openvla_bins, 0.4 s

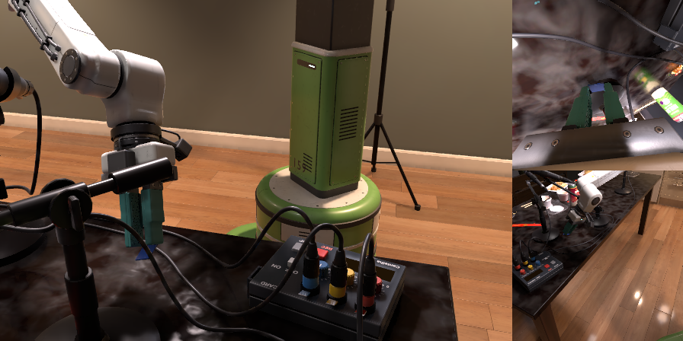R -153 91 676, 11 98 -16, 89 -17 -41, 23. Camera 436, 0 -91 -42

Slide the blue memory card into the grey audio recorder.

157 111 121 157 207 113 0
